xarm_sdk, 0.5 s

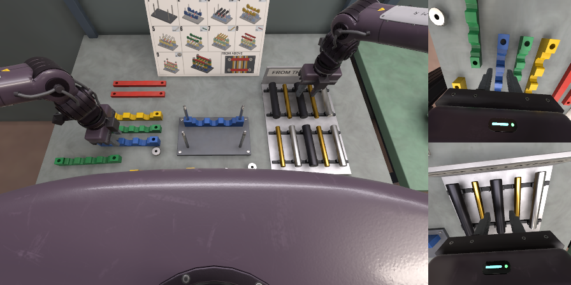R 546 -331 65, 0 1 -100, 0 -100 -1, 42. L 376 328 52, 0 0 -100, 100 1 0, 32. Base. Head 0 68. Camera 113 1 664, 37 0 -93, 0 -100 0
right.set_servo_cartesian([546.5, -331.4, 65.2, -179.7, 0.0, 0.2])
right.set_gripper_position(322)
left.set_servo_cartesian([376.3, 327.6, 51.9, -179.8, 0.3, 90.5])
left.set_gripper_position(246)
base.move(0.0, 0.0, 0.0)
head.move(0.0, 67.9)

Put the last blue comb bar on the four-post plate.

right.set_servo_cartesian([546.8, -331.6, 65.1, -179.7, 0.0, 0.2])
left.set_servo_cartesian([376.6, 325.1, 38.1, -179.8, 0.3, 90.5])
base.move(0.2, 0.0, 0.0)
